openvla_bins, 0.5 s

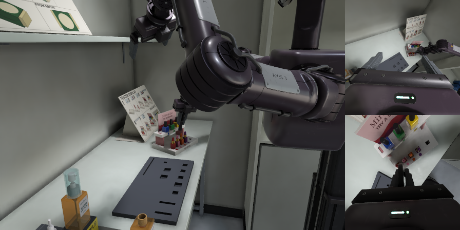R 43 37 1234, -21 86 47, 93 3 35, 13. L -72 -208 745, -27 38 88, 78 -45 43, 110. Base. Camera 559, 0 -96 -29

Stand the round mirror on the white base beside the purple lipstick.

141 117 169 119 196 141 19 128 128 128 128 128 128 255 128 128 128
